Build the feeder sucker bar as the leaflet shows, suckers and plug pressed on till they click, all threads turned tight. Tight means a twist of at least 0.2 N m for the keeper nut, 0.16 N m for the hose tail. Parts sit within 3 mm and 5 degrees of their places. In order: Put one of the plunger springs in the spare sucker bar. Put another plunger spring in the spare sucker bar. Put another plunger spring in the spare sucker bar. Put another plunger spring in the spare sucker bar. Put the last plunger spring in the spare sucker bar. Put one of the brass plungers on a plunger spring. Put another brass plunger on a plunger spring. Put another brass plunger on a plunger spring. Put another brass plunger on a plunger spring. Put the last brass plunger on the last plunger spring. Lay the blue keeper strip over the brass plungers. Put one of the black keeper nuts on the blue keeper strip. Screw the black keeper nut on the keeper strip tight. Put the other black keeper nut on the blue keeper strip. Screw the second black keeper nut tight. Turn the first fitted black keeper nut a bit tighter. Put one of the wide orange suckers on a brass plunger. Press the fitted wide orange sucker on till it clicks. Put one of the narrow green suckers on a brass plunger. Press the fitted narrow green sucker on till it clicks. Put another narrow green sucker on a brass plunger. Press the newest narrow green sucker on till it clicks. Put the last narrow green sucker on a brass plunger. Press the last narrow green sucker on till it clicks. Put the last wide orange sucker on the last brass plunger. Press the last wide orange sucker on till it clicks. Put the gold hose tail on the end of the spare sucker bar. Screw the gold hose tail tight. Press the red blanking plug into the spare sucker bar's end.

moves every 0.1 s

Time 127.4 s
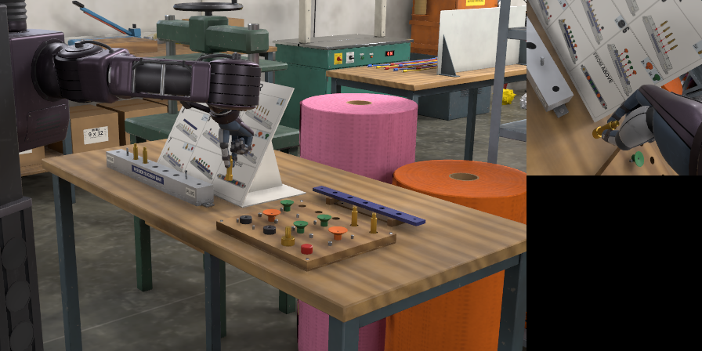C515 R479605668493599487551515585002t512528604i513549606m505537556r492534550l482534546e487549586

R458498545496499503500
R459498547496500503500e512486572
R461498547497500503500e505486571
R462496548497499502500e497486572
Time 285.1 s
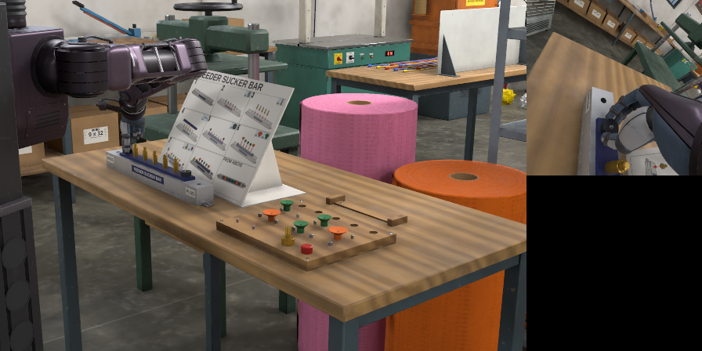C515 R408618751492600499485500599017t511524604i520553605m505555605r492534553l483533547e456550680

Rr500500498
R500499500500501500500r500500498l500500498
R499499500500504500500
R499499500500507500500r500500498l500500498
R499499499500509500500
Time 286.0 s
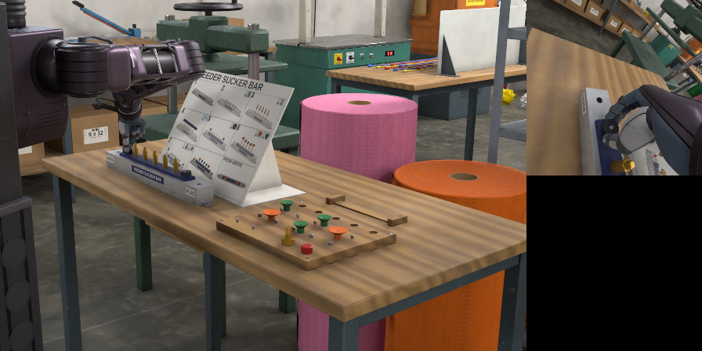C515 R408618751491600500503500600017t508524604i520552605m506556605r492534549l482534544e455552680

R500499500500510499500e495497503
R501500500500510499500
R502500499500509499500
R503500499500506500500i498486494m501482491r500501499l500501500
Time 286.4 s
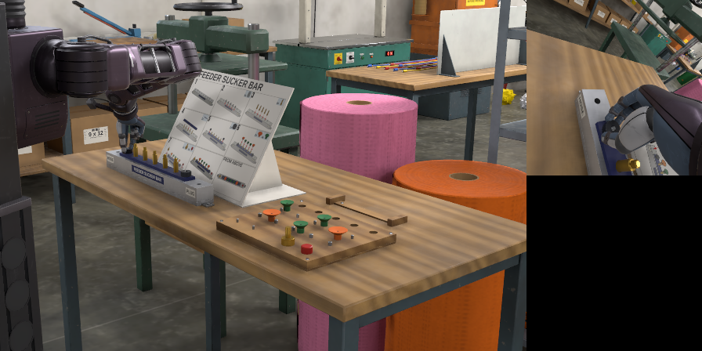C515 R408618752492600501514500599016t512525604i520551605m503556605r491535548l482534543e453551682

hold
hold
R503500499500503499500
R502500499500505499500
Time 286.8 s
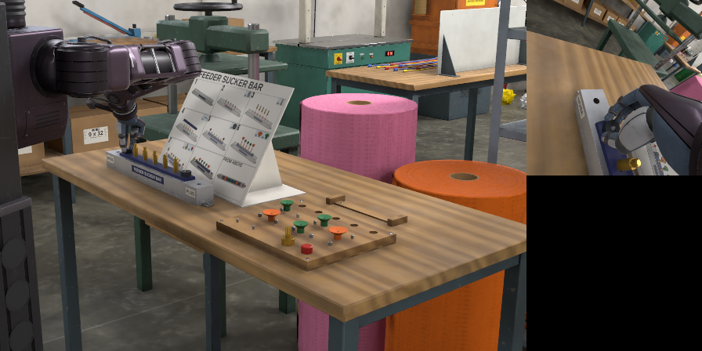C515 R408618752492600502518500598016t511525604i521550605m504556605r491536547l482535543e453552682

hold
R502500499500503500500
hold
hold
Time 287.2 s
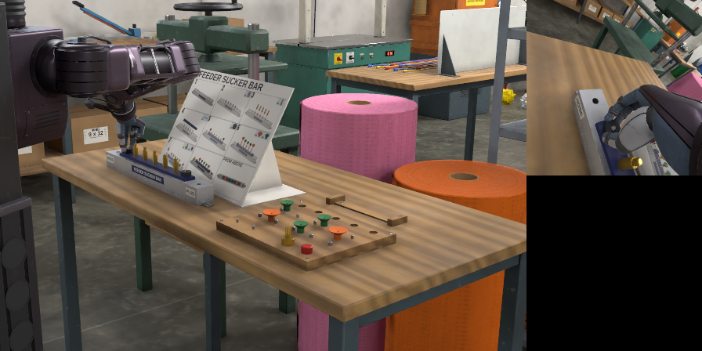C515 R407618752492600502521500598016t511525604i520550605m504557605r491536547l482535543e452552682

R503500499500503500500
R502500500500505500500
hold
hold
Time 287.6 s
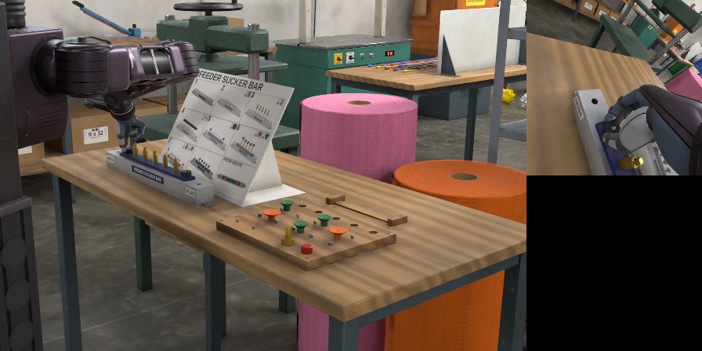C515 R407618752492600502525500597015t510525604i520550604m504557605r491536547l482535543e452552682

Rt509532484m501480490
hold
hold
R502500499499505500500
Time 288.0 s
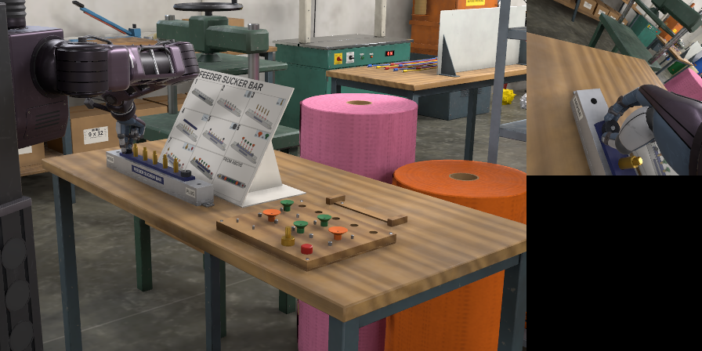C515 R408618752492600502525500597016t511525604i521550604m510556605r491536547l482535543e452552682

R502499499500509499500
R502500499500507499500t509532484m494481491
hold
Rt506530485m494480490
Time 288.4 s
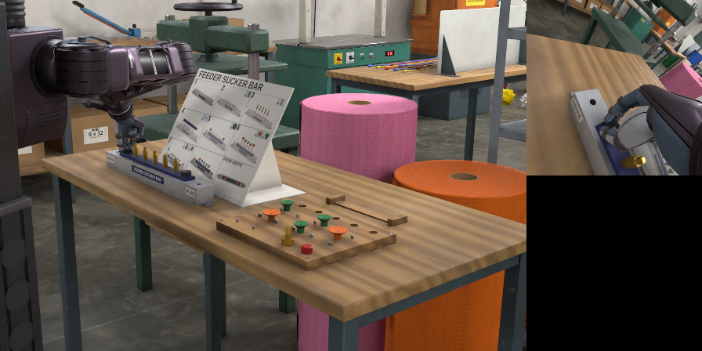C515 R407618752492600503533500595010t518529603i520548604m509556605r491536547l482535543e450553683

Rt496520490i497488495m497482493
Rt495514493i497488495
R503495494i498487495
R503487495499501500500t495515492i499485494m500482492
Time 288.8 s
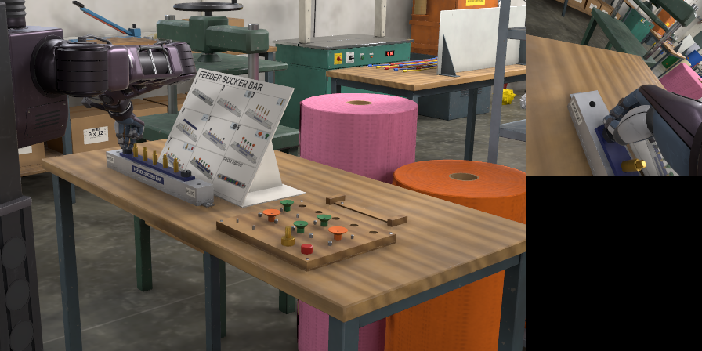C515 R407617753493600503533499594000t521544598i518548604m505553605r491536547l482535543e450552683

R503485495t496510494i499487495m499485493
R500490495t494496501i497496498m498496497r500499503l500500501
Rt496478506i495512501m499516504l500499503
Rt498472507i499515501m501521506r500498506l501498504
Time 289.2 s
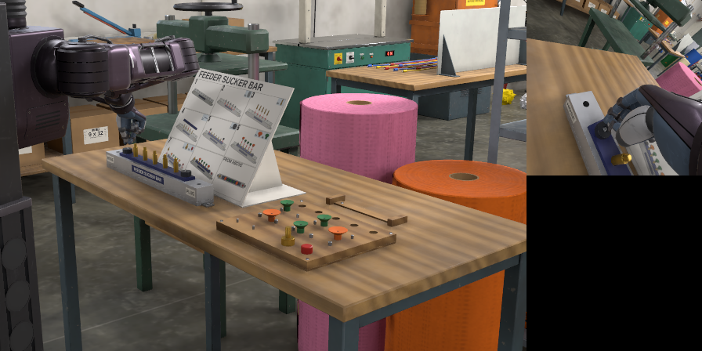C515 R409613751492600503534500594000t515541599i520548604m505545601r492535550l482535544e451550682

Ri500513501m500517504r500499505l500499503
hold
Rl500500501
Ri500501500r500500502l500500501
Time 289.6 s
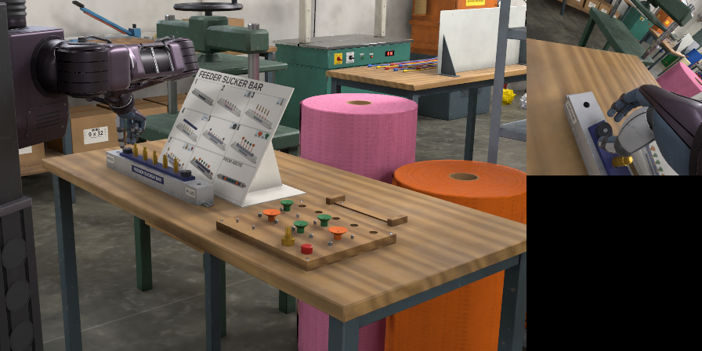C515 R408614752492600502534500594032t513517605i520561605m505562605r492534554l482534547e451550683

Rr500500501l500500501
Rl500500501
R499499499500496500500
R499499499501490500500e506496497
R500499499501485500500l501500501
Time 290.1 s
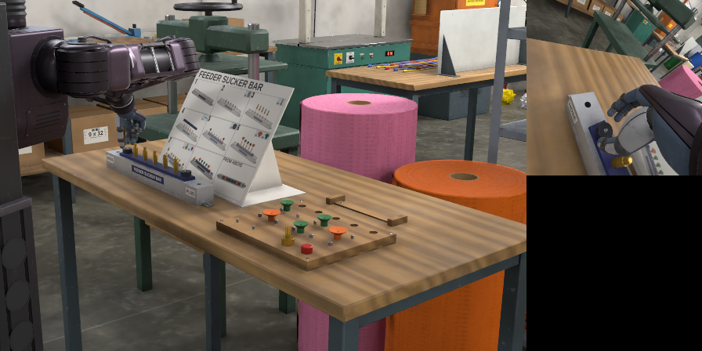C515 R408614752492600502528500596033t513517605i520562605m505562605r492534555l481534549e452550682

R500499499500483500500
R500499500500482500500
R499499500500482500500l500499501
R499504500500482500500
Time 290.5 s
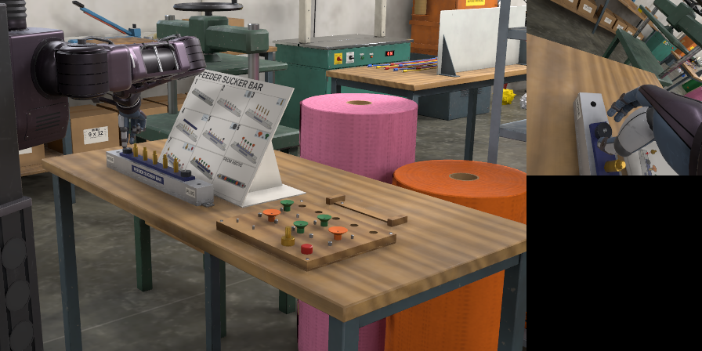C515 R409614751492600500504500600033t513517605i520562605m505562605r492534555l482534549e455549680

R499512500500483500500
R499514499500487500500
R499508499500493500500
hold
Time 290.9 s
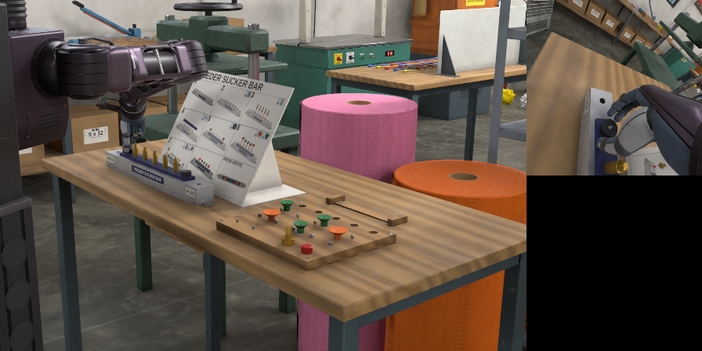C515 R409618751492600499486500599033t513517605i520562605m505562605r492534555l482533550e456551680

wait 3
R499500500
Rt500506500i500495500m500496500
hold
Ri500495500m500496500
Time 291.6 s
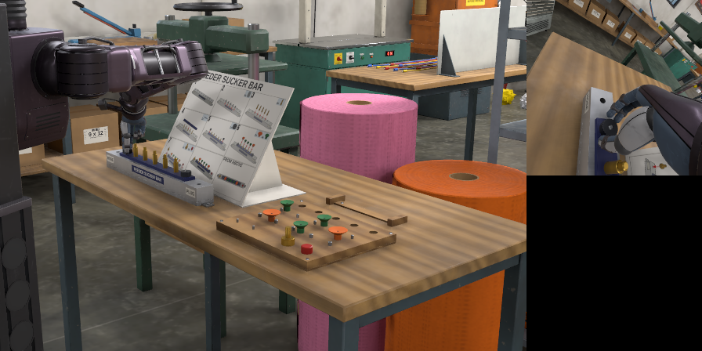C515 R409618752492600499485500599026t513520605i520558605m505559605r492534555l482533550e456552680

Rt500505500i500495500m500495500
Rt500500499i500495500
Rm500495500
Rt500508498i499496499m500498499
Rt502522494i498491497m500492497r500500498l500500498
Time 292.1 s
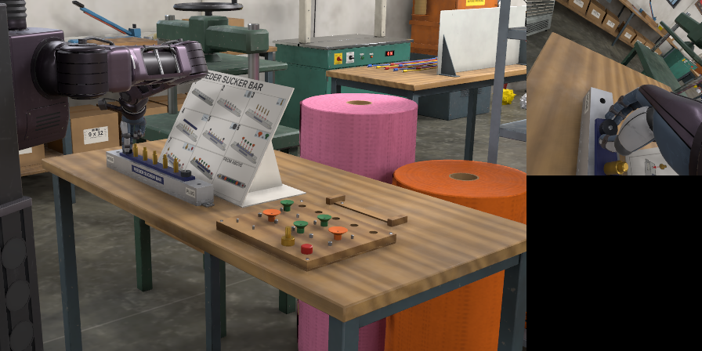C515 R409618752492600499485500599021t513521604i520554606m505555605r492534555l482533550e456551680

Rt504533486i497485494m500487493l501500498
Rt505535484i497483493m500485493r500500497
Ri497482493m499484492l501501498
Rr500500498
Rr500500498l500500498
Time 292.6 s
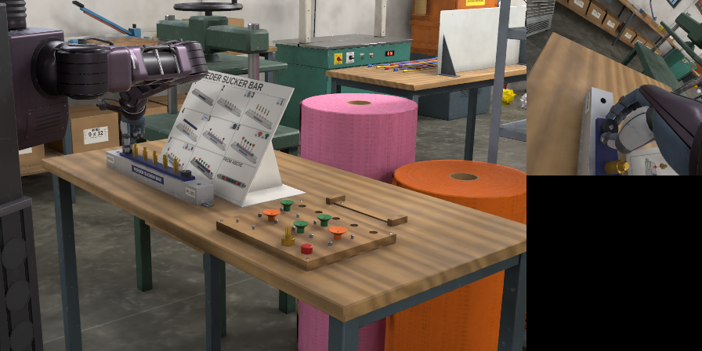C515 R408618751492600499485500599018t511524604i519554605m504555605r492534552l482534547e456552680

Rr500500498l500500498
hold
R500500500500504500500r500500498l500500498
R500500500500508500500e498496501
R500500500500511500500
